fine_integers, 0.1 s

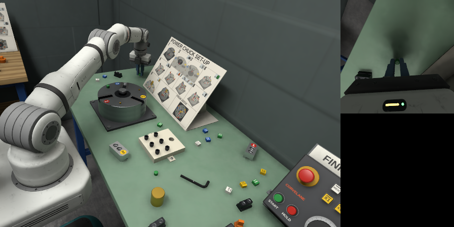R 680 461 889, 6 5 -100, 60 -80 0, 13. Base. Camera 29 -556 1474, 55 60 -58, 79 -61 12
68013,46057,88868,-29520,-9839,-1086,1308,0,0,0

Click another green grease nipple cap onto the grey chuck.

66574,43760,91889,-29521,-9836,-1087,0,-7,0,0
